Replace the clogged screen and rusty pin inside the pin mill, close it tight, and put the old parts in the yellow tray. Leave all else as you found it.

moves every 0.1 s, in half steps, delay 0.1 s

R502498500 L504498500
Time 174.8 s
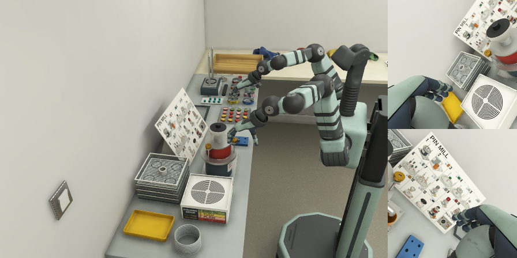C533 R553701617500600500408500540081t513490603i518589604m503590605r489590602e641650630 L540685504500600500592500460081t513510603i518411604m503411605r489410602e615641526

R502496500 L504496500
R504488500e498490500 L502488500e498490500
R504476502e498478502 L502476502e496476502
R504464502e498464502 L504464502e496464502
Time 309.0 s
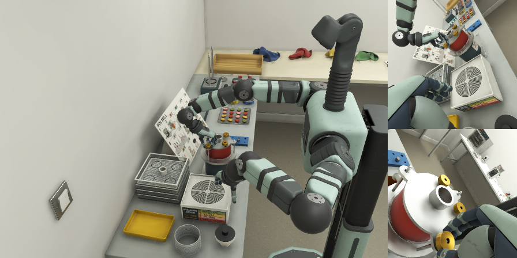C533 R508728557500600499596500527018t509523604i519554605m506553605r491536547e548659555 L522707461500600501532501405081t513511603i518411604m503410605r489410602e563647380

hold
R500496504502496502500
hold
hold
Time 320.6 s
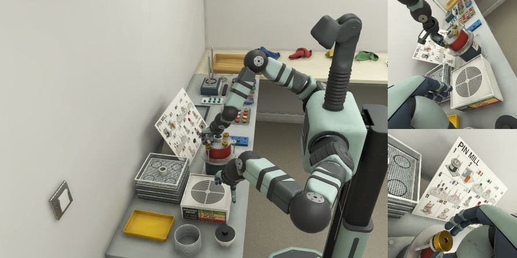C533 R508728558500600500445500583035t513515604i520563606m506564605r491534555e558625554 L522707461500600500532500405081t513511603i518411604m503410605r489410602e563647380

hold
hold
Rt500501500i500497499m500499500
Rt500505500i500494499m500495500
R502498502500498500500i500495500
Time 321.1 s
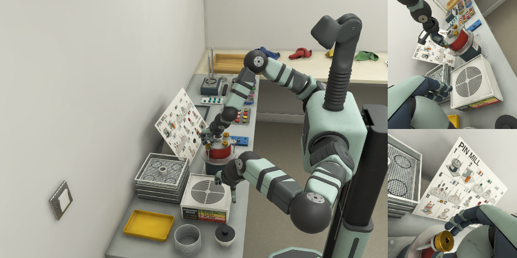C533 R508728557500600500445500583032t513517604i520560605m506562605r491534555e558625553 L522707461500600500532500405081t513511603i518411604m503410605r489410602e563647380

Ri500496500m500495500
Rt500503500i500496500m500495500
R502500502500498500500t500503500i500495500m500495500
R502500502500496500500t500499500m500495500
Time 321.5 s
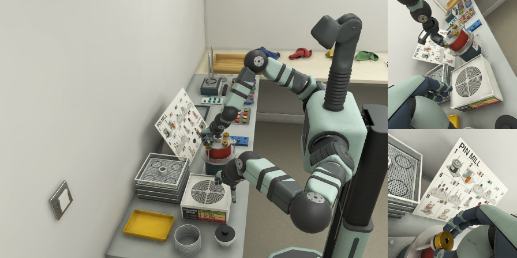C533 R508728557500600500444500583024t513520604i520556605m506556605r491534555e558625554 L522707461500600500532500405081t513511603i518411604m503410605r489410602e563647380

R504500502500494500500i499501500m500495500
R504500502500486500500t500505499i499498499m500499499
R502500500500472500500t501513497i499494498m499496497r500500498
R502500500498438500500t501515496i499492498m499495497e520486552
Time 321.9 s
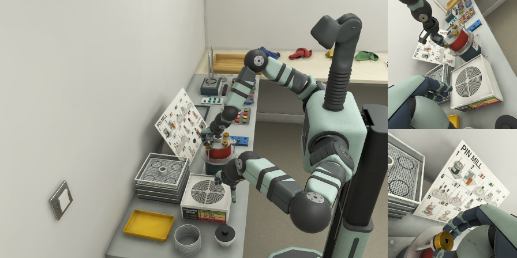C533 R508728557500600500437500578022t513520604i520555605m505554605r491534555e559624555 L522708461500600500532500405081t513511603i518411604m503410605r489410602e563647380

R500500502498408500500t501513497m500494498r500500498
R500500502498394500500r500500498
R500500500500394500500t501514497i499492498r500500498
R502500498500396500500t501516496i499491498m500494498r500500498
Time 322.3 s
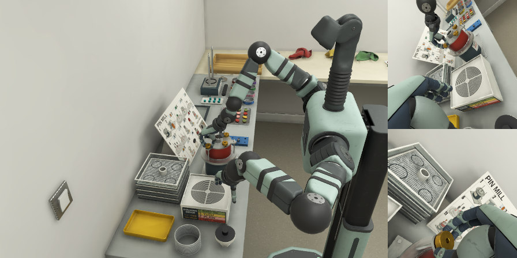C533 R507728557500600500403500526020t513521604i520555605m505553605r491534553e567621574 L522707461500600500532501405081t513511603i518411604m503410605r489410602e563647380

R502500498498394500500t501518495i498491497m500493497r500500498
R500502498498390500500t501518494i498490497m500492497r500500498
R500500496500386500500r500501498
R502500496500382500500m500493497r500501498
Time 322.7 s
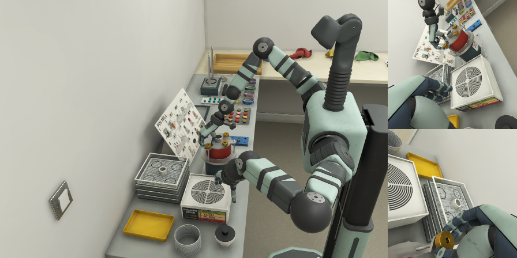C533 R507728557500600500412500452019t513521604i520554605m505553604r491534550e571626586 L522707461500600500532500405081t513511603i518411604m503410605r489410602e563647380

R502500496500382500500
R502500498500382500500t500519494r500501498
R502498498500382500500
R502498498500382500500
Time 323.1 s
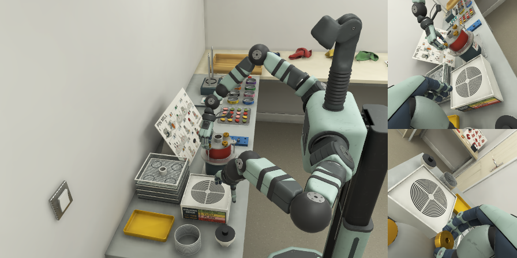C533 R507728557500600500489500401019t513522604i520554605m505553604r491536548e563636583 L522707461500600500532500405081t513511603i518411604m503410605r489410602e563647380

R502498498500382500500
R504498498500384500500
R504498498500384500500
R504498498500384500500e463566436
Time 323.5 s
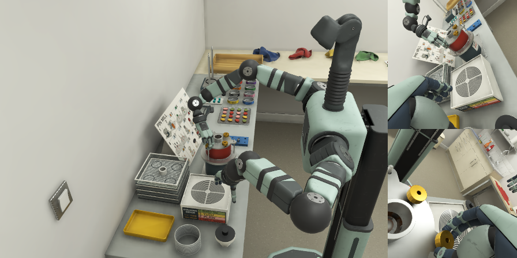C533 R508728556500600500559500419019t513522604i520555605m505553604r491536547e553650573 L522707461500600500532500405081t513511603i518411604m503410605r489410602e563647380

R504498500502382500500
R504498500502382500500
R504496500502384500500
R504496500500396500500
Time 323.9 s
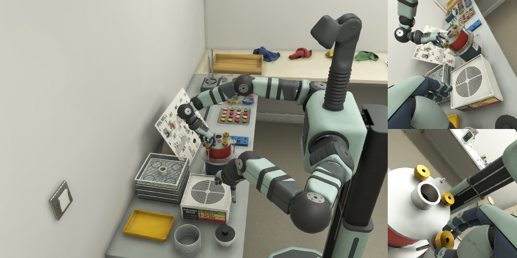C533 R508728556500600500600500491019t512522604i520555605m505554605r491536547e548657560 L522707461500600500532500405081t513511603i518411604m503410605r489410602e563647380

R502496502500422500500
R502496502500452500500
R502496500500480500500
hold
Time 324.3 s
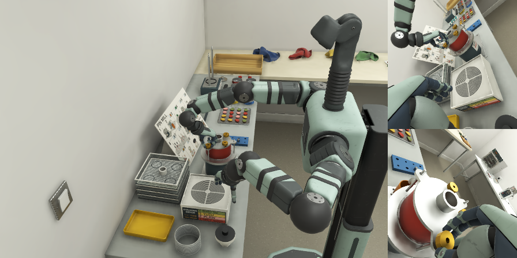C533 R508728557501600500592500540019t512523604i520555605m505554605r491536547e547659553 L522707461500600500532500405081t513511603i518411604m503410605r489410602e563647380

hold
R504498502500500500500t502517495i498489496m500492497
hold
hold
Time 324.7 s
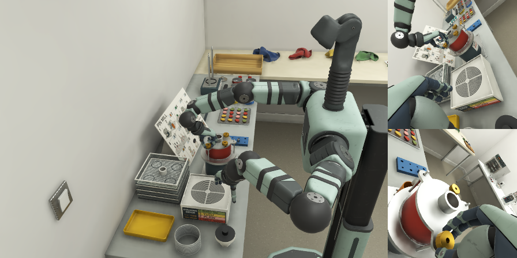C533 R508728557501600500591499541019t512522604i520555605m505554605r491536547e547659553 L522707461500600500532500405081t513511603i518411604m503410605r489410602e563647380

hold
R504498502500504502500t502511497i498493498m500495498
Rt500503500i500498500m500499500
R504498500500504502500t500499500i500501500m500501500
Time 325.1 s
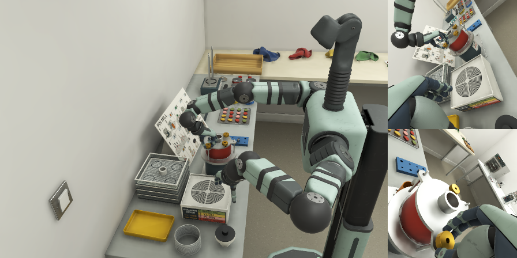C533 R508728557501600500592499540021t512522604i520555605m505555605r491536547e547658553 L522707461500600500532500405081t513511603i518411604m503410605r489410602e563647380

R504498500500506502500
R504498502500516500500t500499500i500501500m500501500
R504498502500530500500
R504500500498564500500t500496500i500503500m500503500
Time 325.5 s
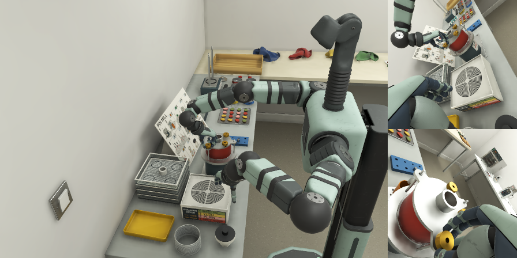C533 R508728557500600500596500528024t511520604i521557606m505556605r491536547e548658555 L522708461500600500532500405081t513511603i518411604m503410605r489410602e563647380

R504500500498596502500t501495500i500506500m500507500r500499503
R504500502500612502500m500506500r500498505
R504498502500616502500i499503500r500498506
R504500500500616500500i499501500
